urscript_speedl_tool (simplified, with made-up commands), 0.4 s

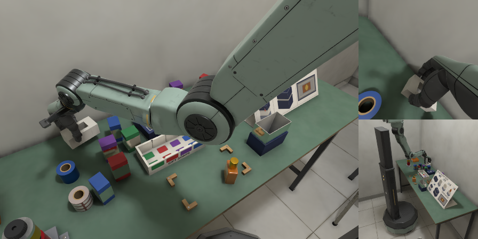R -352 551 501, 0 100 0, -78 -1 62, 53, tips 20 18 149, 27 91 150, 5 90 150, -16 89 145. Base. Camera 631, 1 70 72, 100 -2 0

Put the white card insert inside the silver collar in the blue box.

speedl(in_tool([-0.026, -0.023, -0.208, 0.00, 0.02, 0.02]), a=5)
rq_move(170)
set_thumb([0.000, 0.000, 0.000])
set_index([0.000, 0.000, 0.000])
set_middle([0.000, 0.000, 0.000])
set_ring([0.000, 0.000, 0.000])
set_base([0.000, 0.000, 0.000])
